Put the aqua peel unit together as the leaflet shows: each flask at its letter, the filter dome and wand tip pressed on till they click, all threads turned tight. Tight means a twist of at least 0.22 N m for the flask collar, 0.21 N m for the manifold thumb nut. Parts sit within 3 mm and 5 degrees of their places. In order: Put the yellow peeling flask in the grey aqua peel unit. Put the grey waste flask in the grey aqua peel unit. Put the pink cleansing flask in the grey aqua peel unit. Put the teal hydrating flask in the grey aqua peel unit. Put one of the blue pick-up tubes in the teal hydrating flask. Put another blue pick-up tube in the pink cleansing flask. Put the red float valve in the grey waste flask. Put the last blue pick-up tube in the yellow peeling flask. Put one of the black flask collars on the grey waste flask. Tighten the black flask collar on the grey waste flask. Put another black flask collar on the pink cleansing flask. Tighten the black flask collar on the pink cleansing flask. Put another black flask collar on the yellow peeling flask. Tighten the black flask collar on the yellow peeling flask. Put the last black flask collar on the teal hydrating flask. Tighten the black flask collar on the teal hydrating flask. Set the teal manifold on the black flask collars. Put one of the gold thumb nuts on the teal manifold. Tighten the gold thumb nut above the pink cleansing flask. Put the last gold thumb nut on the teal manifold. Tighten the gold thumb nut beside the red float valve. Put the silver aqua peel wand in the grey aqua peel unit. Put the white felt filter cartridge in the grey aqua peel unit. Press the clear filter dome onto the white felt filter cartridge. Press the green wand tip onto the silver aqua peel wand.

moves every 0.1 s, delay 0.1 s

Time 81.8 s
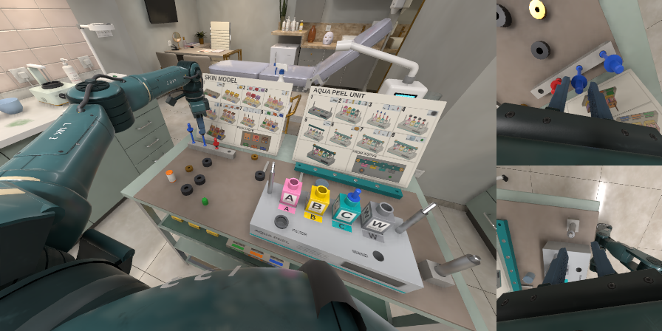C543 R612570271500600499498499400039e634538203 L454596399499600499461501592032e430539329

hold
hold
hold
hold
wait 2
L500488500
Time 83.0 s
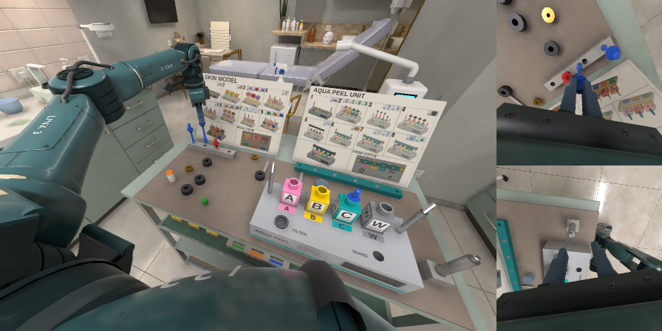C543 R612570271500600499498499400039e634538203 L457584397499600499467500595011e428532327

L539478460499519500500
L541481459499519500500
L542483458499519500500
L542485457499519499500
L542486457499519499500
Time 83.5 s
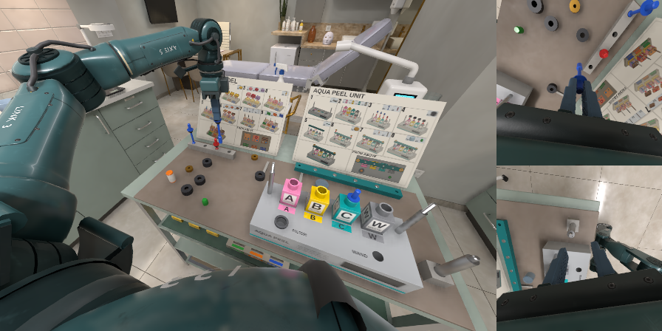C543 R612570271500600499498499400039e634539203 L478569375498600500505500600011e424526325

L542487458499519500500
L543488458500519500500e520488503
L543489457500519500500
L542488457499519500500
L542489458499519500500
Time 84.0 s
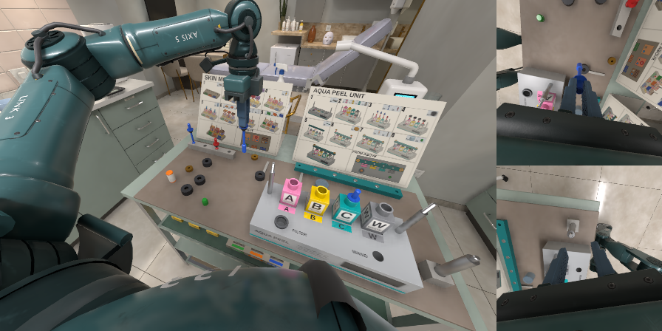C543 R612570271500600499498499400039e634539203 L499563354498600501537500593011e432521326

L542489458499519499500
L542490457500519499500
L541491457500519500500e537487497
L539494460500518500500
L528503472500513500500
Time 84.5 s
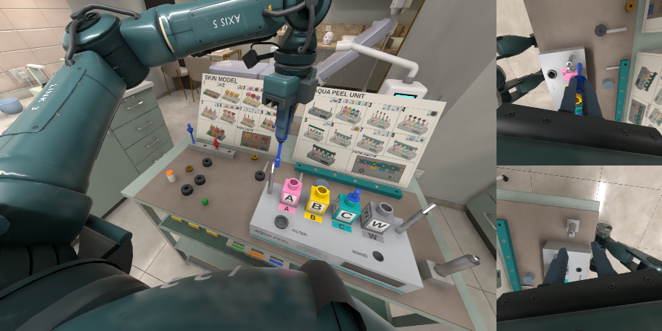C543 R612570271500600499498499400039e634539203 L523557328498600501570501572011e450515326

L515511485499507500500
L506510495499503499500
hold
L500500500
hold
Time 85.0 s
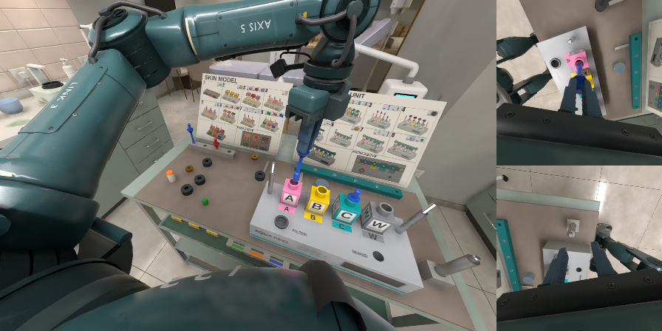C543 R612570271500600499498499400039e634538203 L532559320499600500579501562011e458516326

hold
L499502501
L499504501
L499508501
L500512500
L500519500
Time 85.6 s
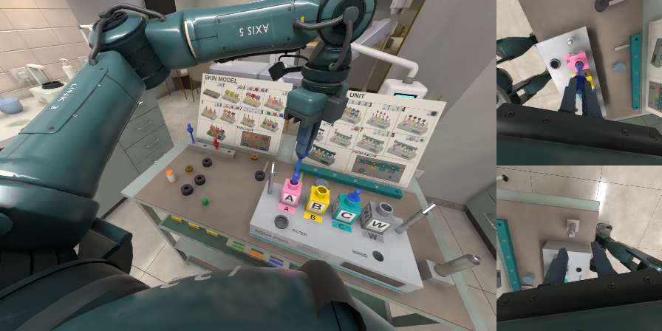C543 R612570271500600499498499400039e634538203 L531561321499600501579500562011e457516326

L500526500
L500529501
L500530501
L500530500
L500528500
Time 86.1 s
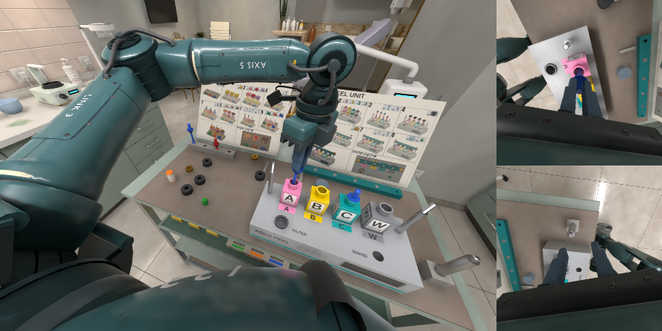C543 R612570271500600499498499400039e634538203 L531573321499600500579501562011e457523328

L500520500
L500512500
L500506500
L500503500
hold
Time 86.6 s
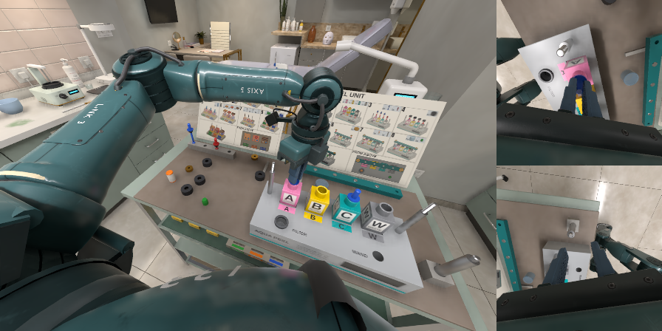C543 R612570271500600499498499400039e634538203 L531584321499600500579500562011e457528330

L500501500
hold
hold
L500501500500500501512
hold
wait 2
